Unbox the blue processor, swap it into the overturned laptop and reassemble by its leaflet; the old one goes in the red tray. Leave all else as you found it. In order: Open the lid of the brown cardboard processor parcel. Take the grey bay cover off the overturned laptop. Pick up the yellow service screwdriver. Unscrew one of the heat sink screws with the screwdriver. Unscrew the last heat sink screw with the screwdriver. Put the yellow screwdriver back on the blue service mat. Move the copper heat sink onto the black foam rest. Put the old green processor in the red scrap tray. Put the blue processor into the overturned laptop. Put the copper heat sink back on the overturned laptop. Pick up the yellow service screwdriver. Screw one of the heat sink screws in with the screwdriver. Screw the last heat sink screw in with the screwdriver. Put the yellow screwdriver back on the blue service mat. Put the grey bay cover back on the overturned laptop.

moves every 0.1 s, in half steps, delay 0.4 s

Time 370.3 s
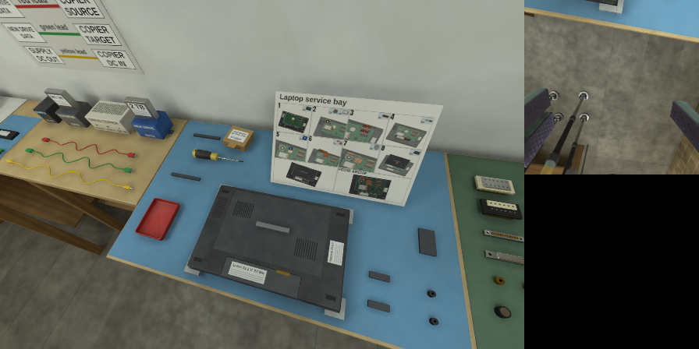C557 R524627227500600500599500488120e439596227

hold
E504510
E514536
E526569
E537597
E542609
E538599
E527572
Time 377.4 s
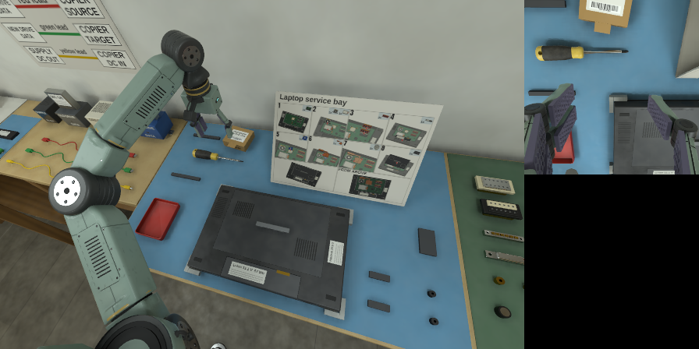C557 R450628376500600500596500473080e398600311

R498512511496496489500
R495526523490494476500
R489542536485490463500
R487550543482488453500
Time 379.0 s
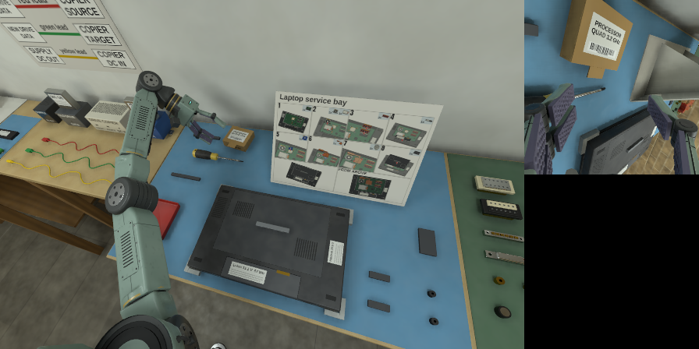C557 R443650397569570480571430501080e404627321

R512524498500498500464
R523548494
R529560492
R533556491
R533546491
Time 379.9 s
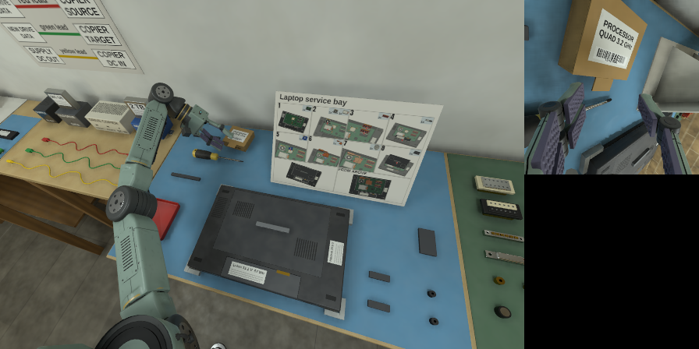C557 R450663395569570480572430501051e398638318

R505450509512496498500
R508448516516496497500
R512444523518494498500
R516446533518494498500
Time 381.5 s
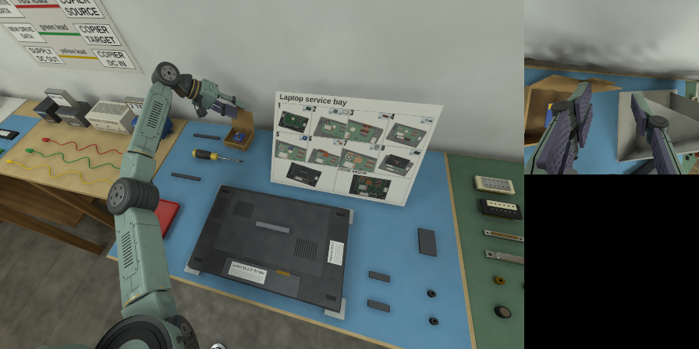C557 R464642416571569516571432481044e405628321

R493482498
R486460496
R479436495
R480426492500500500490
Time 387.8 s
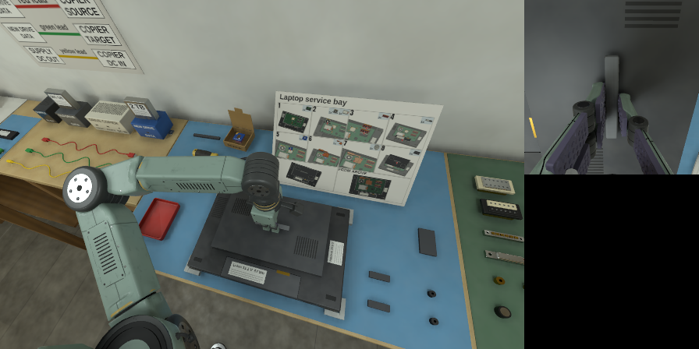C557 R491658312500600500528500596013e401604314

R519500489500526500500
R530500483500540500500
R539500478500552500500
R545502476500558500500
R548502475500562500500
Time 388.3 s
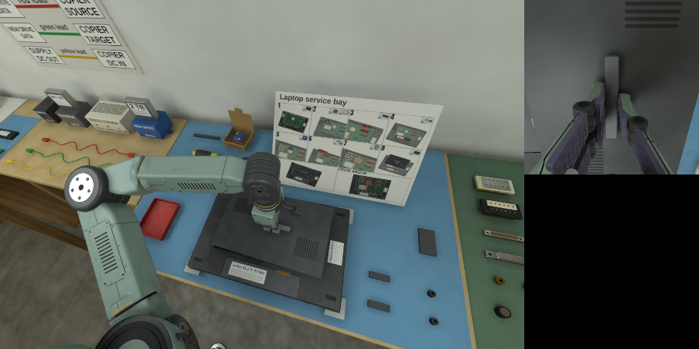C557 R493658311500600500537500593013e403604315

R550500474499566498500
R550500472499566498500
R548500473500566500500
R550502472502568499500
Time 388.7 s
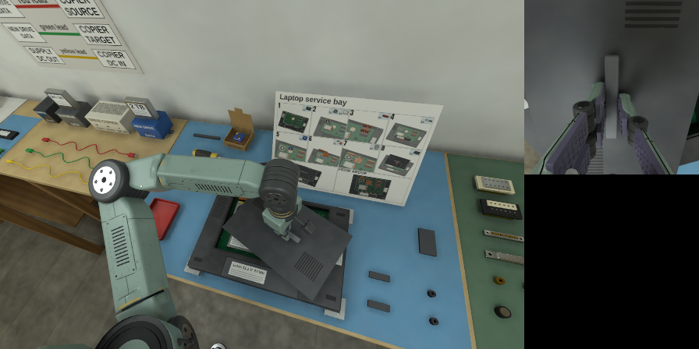C557 R502658306500600500572500569013e414607321

R550502474501566497500
R548500473500564500500
R543500477500556500500
R536500481500548500500
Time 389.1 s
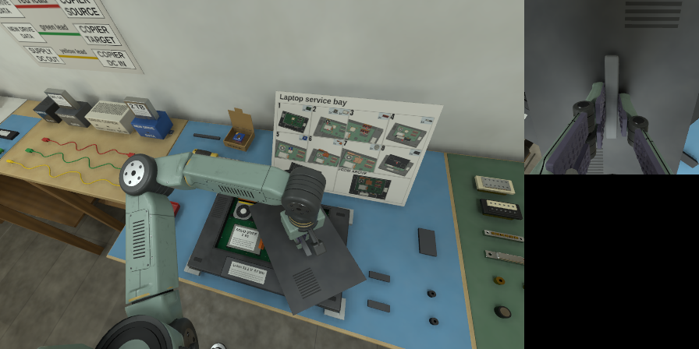C557 R513659300500600500597500526013e427611325

R527500486499536498500
R518500490499524498500
R509508495
R502516499500502500500
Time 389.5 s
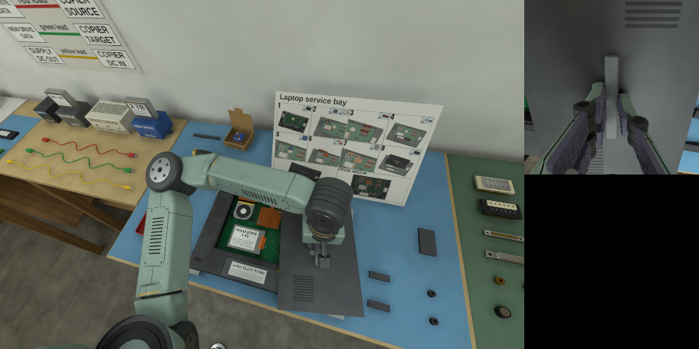C557 R522659295500600500599500483013e439614327

R500518500
R499514498500502500520
hold
R500500500500500500500
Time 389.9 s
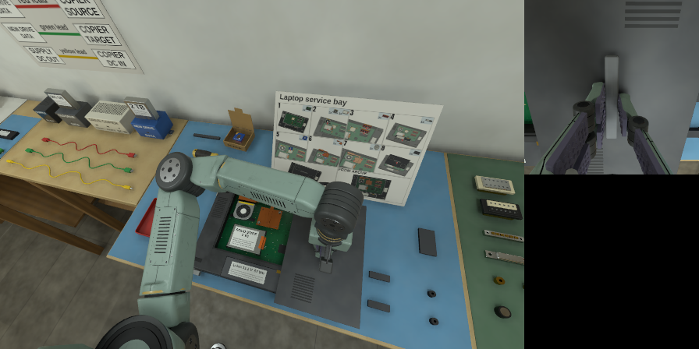C557 R525661294500600500596500472013e442615327

hold
hold
hold
hold
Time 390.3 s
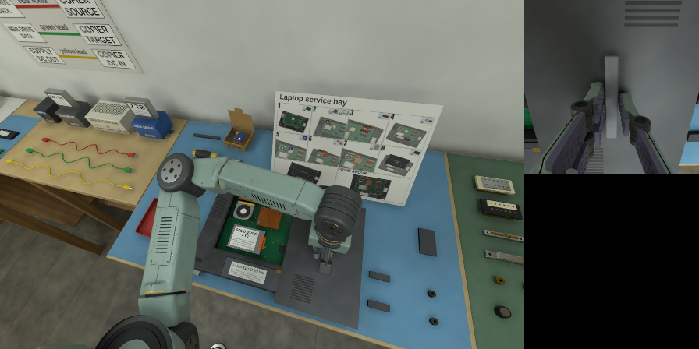C557 R525663294500600500596500472024e442616327

hold
R500494500
R500488500
R500478500
R498470501500500500512
R489460510500494500500e485470493
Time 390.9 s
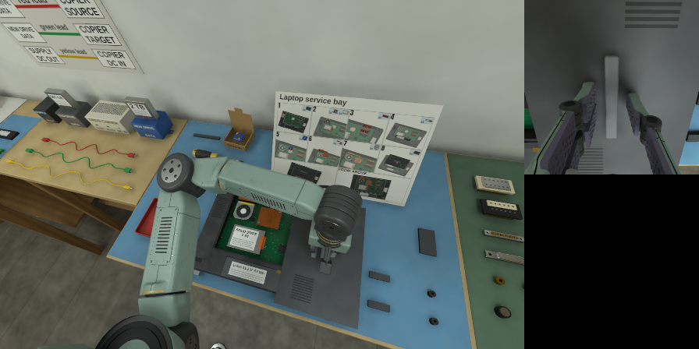C557 R525662294500600500596500472034e442616327

R475458526500488500500e461450486
R453472548500478500500e432460486
R432490566500468500500
R424502575500464500500
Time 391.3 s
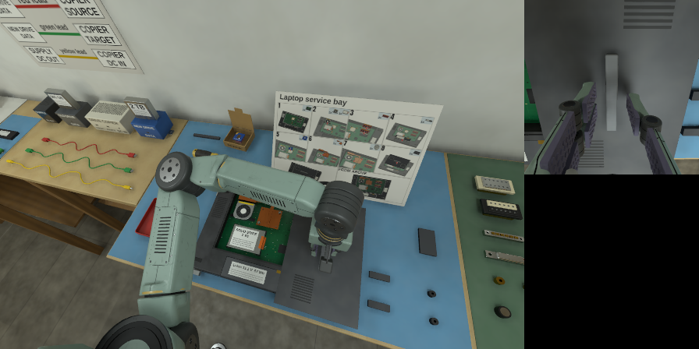C557 R524657294500600500596500472036e441612326

R424502575500464500500
R422502575501464502500
R422502575501464502500
R422502575501464502500
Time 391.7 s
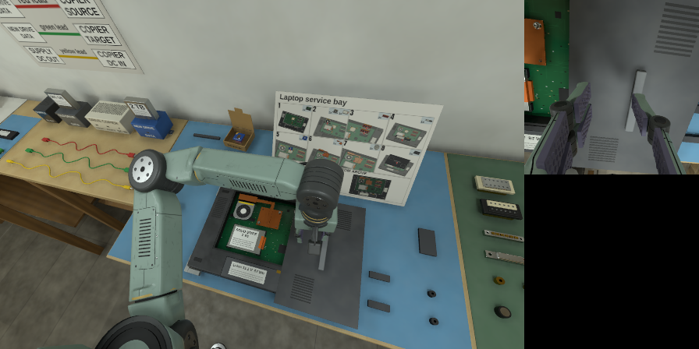C557 R513652305501600500600499491046e423608323

R423502577501462502500
R423502577500462500500
R424500575500464500500
R424500575501464502500e452482466
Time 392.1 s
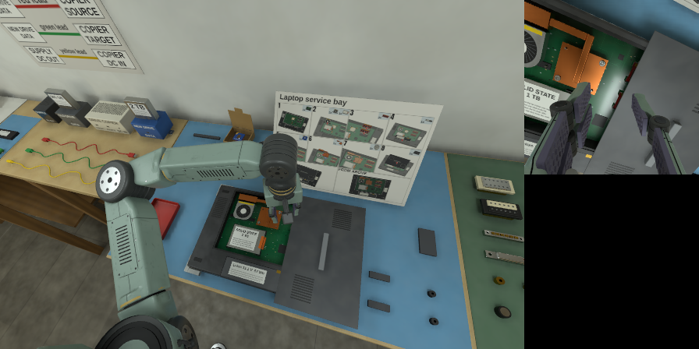C557 R497653322501600500598500518046e406610319

R424502575501464502500e462464462
R422502575501464502500
R420502576503464501500
R424502575502464499500
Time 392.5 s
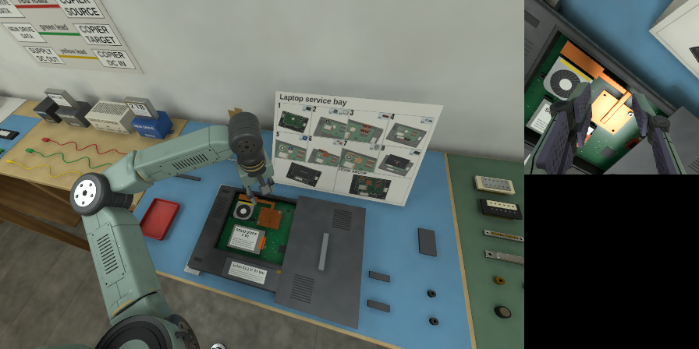C557 R480653338501600499590500544046e394610312

R424500575500464500500
R424500575501464502500
R424502575503464501500
R424502575503464501500
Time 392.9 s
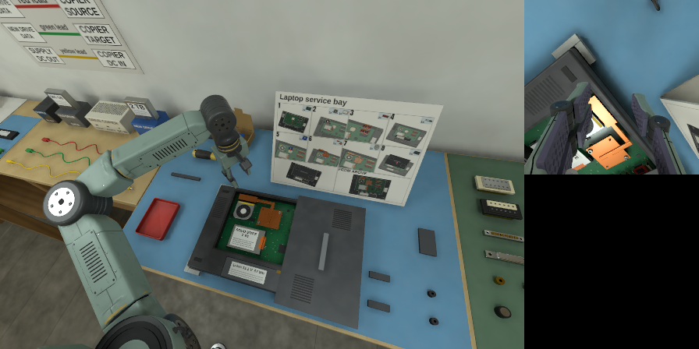C557 R463653355500600500574500567046e387608307

R424502575501464502500
R427502576501464502500
R431502570503466501500
R447500554503474501500
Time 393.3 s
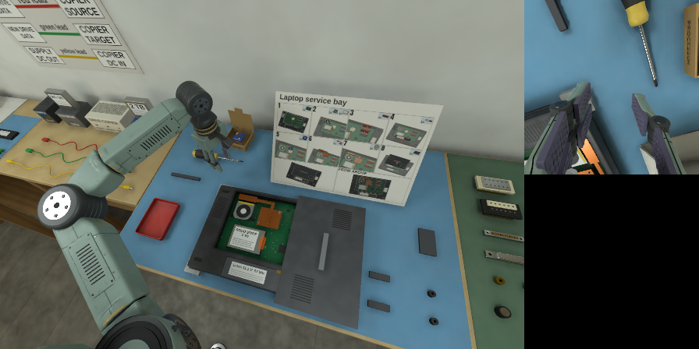C557 R447654371501600499554500584046e386609306

R462500538503482501500
R484500520503490501500
R496500508
hold
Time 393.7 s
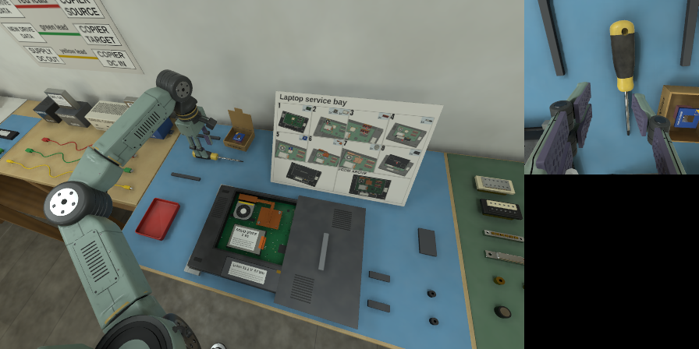C557 R431654386500600499530501595046e389610309

hold
R500520500500502500500
R501542502
R501556502500502500500
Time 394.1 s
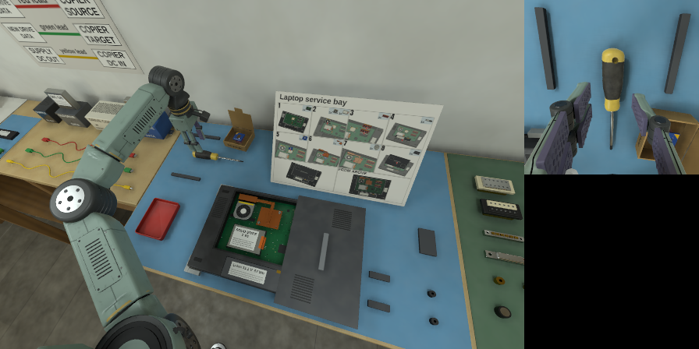C557 R427654390500600500524500597046e390610309

R501560502
R500552500
R500544500
R500532500
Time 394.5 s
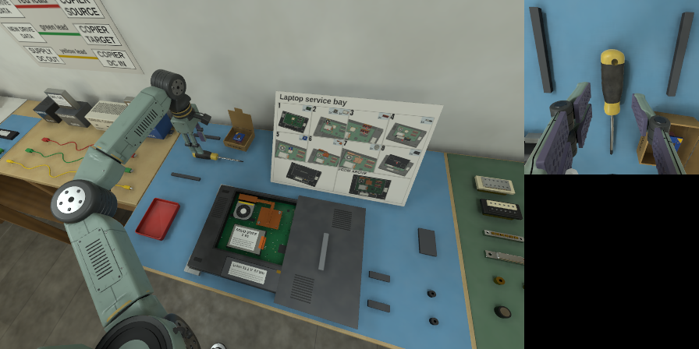C557 R427660390500600500525500597046e389613310

R500522500
R500514500
hold
hold
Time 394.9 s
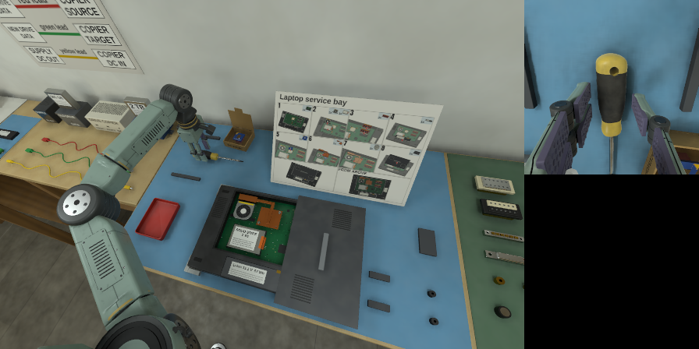C557 R427670390500600500526500597046e387618310

R500498500500500500460
R500498500500500500460
R500500500500500500460
R500500500500500500460
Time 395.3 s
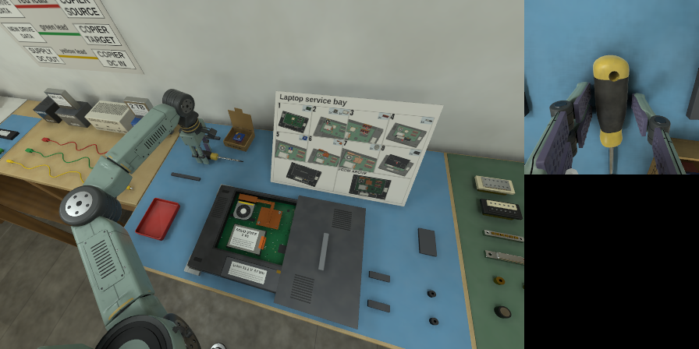C557 R428673390500600500526500597046e387619310

hold
hold
hold
hold
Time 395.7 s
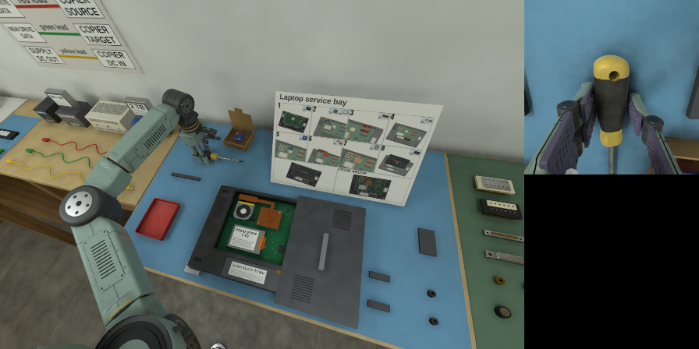C557 R427673390500600500526500597033e387619310

hold
hold
R500494500
R500486500
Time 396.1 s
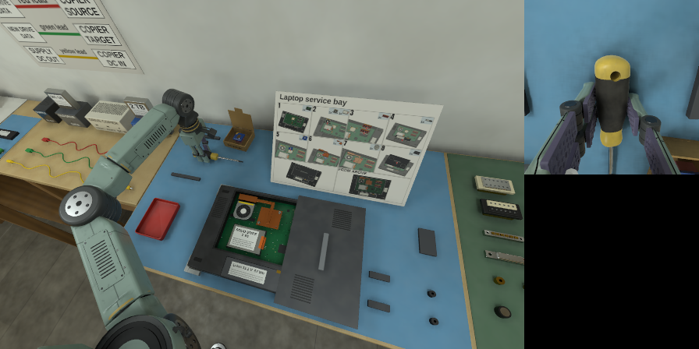C557 R427673390500600500526500597032e387619310

R504468499501502502500
R509450495503506503500
R527434486507520508500
R548422479513534514500
R567422473518544521500
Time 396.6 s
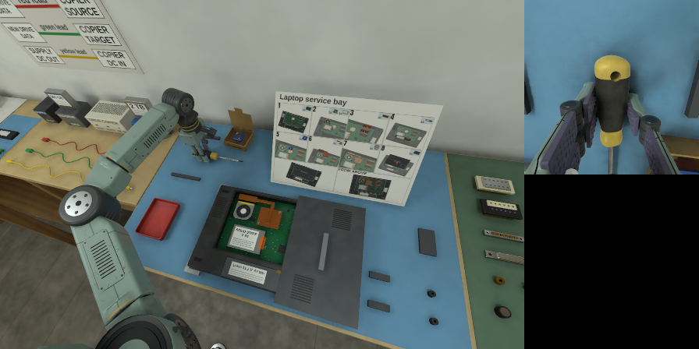C557 R427671390500600500526500597032e388617310

R572428469519548523500
R576430468519550523500
R577430467521550524500
R581432466521550524500e523466498
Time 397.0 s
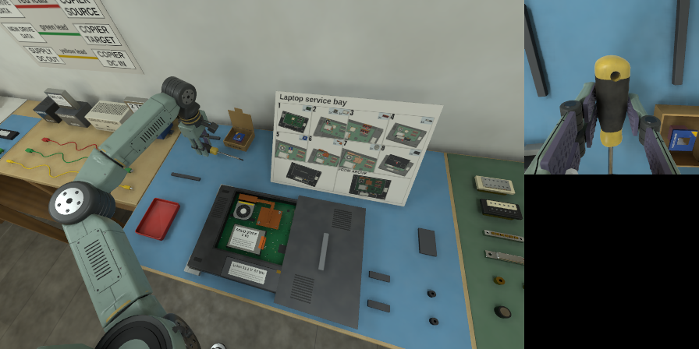C557 R435656387492599509543496590032e389607308

R581436466520552523500e518484504
R584450467524552519500e516490505
R591460464527554516500e515506512
R598474464530552513500e512514515
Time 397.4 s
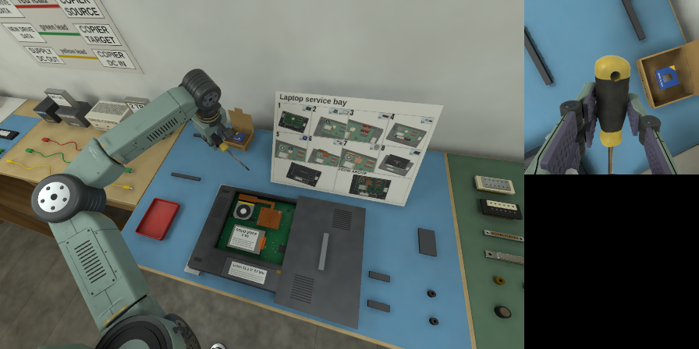C557 R451641380481594529574494567032e394597306

R600490464530552509500e509514514
R601502463531552504500e508534523
R603506462530552502500e507542525
R596508465528548501500e511530519
